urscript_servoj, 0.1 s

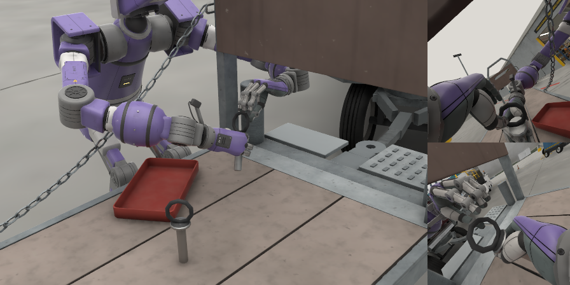R joints 118 30 -90 76 136 -34 8, 622 70 651, -45 75 -48, 88 47 -10, 0, tips 14 44 122, 22 50 125, 4 49 124, -12 52 121. L joints 105 47 -60 81 -27 52 97, 635 76 742, 14 -76 -64, -12 63 -77, 38, tips 15 -20 125, 21 -72 126, 4 -73 125, -13 -73 122. Torso joints 122. Camera 1683 -774 1280, -74 52 -42, 59 81 -5
servoj([2.0653, 0.5157, -1.5666, 1.3298, 2.3780, -0.5876, 0.1395]) # right
rq_move(255) # right
set_thumb([0.014, 0.044, 0.122]) # right
set_index([0.022, 0.050, 0.125]) # right
set_middle([0.004, 0.049, 0.124]) # right
set_ring([-0.012, 0.052, 0.121]) # right
servoj([1.8285, 0.8168, -1.0475, 1.4106, -0.4778, 0.9084, 1.6978]) # left
rq_move(155) # left
set_thumb([0.015, -0.020, 0.125]) # left
set_index([0.021, -0.072, 0.126]) # left
set_middle([0.004, -0.073, 0.125]) # left
set_ring([-0.013, -0.073, 0.122]) # left
set_torso([0.122])

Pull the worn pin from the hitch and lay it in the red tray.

servoj([2.1356, 0.5970, -1.6396, 1.3867, 2.3635, -0.6242, 0.1411]) # right
set_thumb([0.017, 0.057, 0.117]) # right
set_index([0.020, 0.038, 0.121]) # right
set_middle([0.005, 0.046, 0.122]) # right
servoj([1.8124, 0.8364, -1.0282, 1.3410, -0.4459, 0.9304, 1.7013]) # left
rq_move(157) # left
set_middle([0.004, -0.072, 0.125]) # left
set_ring([-0.012, -0.073, 0.122]) # left
